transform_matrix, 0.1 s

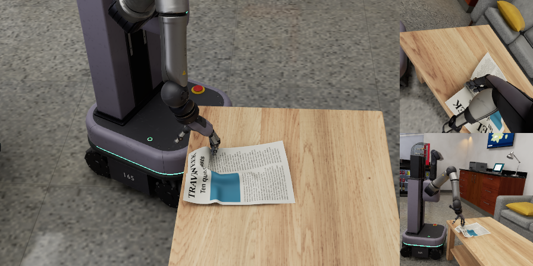R 353 -301 481, -28 -12 -95, 78 54 -30, 81, tips 13 -10 103, 17 89 104, 3 89 105, -11 90 102. Camera 1108 -1379 1699, -42 61 -67, 85 53 -5
matrix: -0.554 0.785 -0.279 0.353 0.831 0.544 -0.119 -0.301 0.058 -0.297 -0.953 0.481; gripper: 0.081; thumb: 0.013 -0.010 0.103; index: 0.017 0.089 0.104; middle: 0.003 0.089 0.105; ring: -0.011 0.090 0.102

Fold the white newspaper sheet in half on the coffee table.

matrix: -0.553 0.784 -0.280 0.365 0.831 0.544 -0.119 -0.325 0.059 -0.299 -0.952 0.485; thumb: 0.013 -0.011 0.103; middle: 0.003 0.090 0.105; ring: -0.010 0.090 0.102
